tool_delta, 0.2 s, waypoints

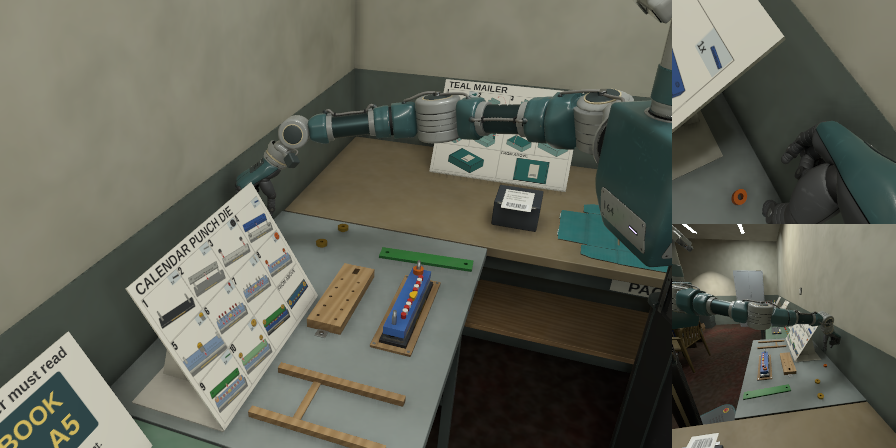R -194 694 1281, 0 100 -1, -99 0 -16, 30, tips 15 16 124, 15 78 126, 6 43 74, -10 40 66, -22 39 60. Base. Camera 1632, 0 49 87, 100 0 0

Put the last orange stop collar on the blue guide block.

R500500558500500500499t500500500m500500500r500500499l500500499 B501500500
